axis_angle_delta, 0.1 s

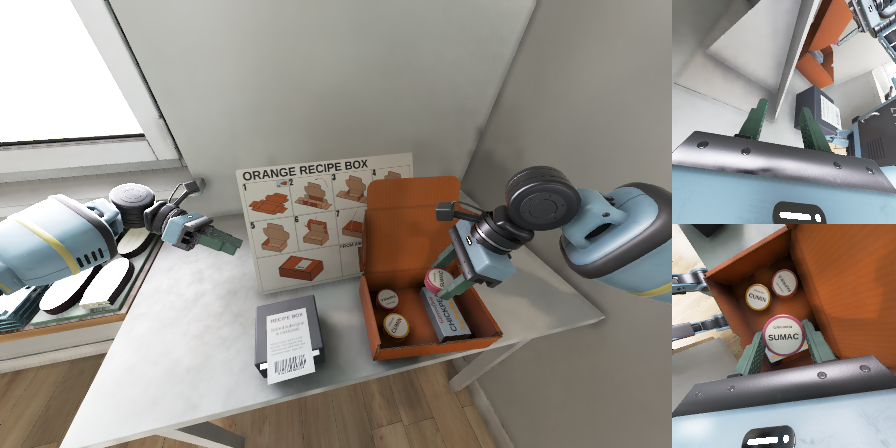R 468 -206 130, 4 31 -95, 99 -11 0, 53. L 566 235 121, -9 -88 -47, -84 -18 51, 45. Base. Head 0 41. Camera 212 0 499, 75 0 -66, 0 -100 0

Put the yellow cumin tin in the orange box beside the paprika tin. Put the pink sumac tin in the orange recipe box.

right position: -0.2 1.7 -2.1; rotation: -0.45 0.00 0.89 1.1; gripper: 5.0
left position: 0.1 -0.8 -0.5; gripper: 4.0
base: 0.0 0.0 0.0
head: -0.1 0.0
